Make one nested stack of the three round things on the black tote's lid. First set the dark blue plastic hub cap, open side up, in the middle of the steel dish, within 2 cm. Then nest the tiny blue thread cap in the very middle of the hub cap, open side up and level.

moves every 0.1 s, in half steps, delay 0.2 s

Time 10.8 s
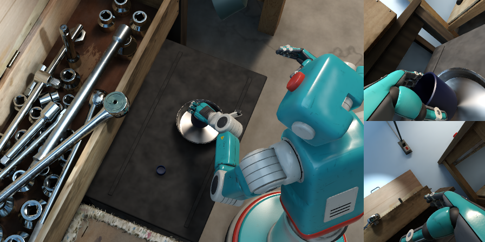C566 R570831436409487462464483592063t510492581i514569582m503570583r492570580l481569568e654826413 L518902432483596521563527427060t510503582i514430582m502435583r492438580l481437570e532858359

L500498497
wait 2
L498512496
L498524496
L498530496
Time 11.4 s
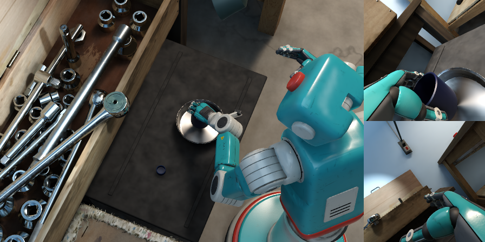C566 R570831436409487462464483592063t510492581i514569582m503570583r492570580l481569568e654826413 L518902432482596521563527427060t510503582i515430582m502436583r492438580l481437570e532858359

L500530497i499506502
L500526497
L500522497
L500516497
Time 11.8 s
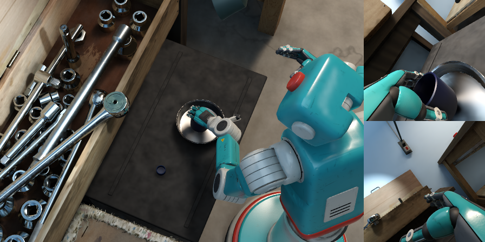C566 R570831436409487462464483592063t510492581i514569582m503570583r492570580l481569568e654826413 L517908431482596521563527427060t510503582i515430582m502435583r492438580l481437570e533858361

L500510497
L499504499
hold
hold
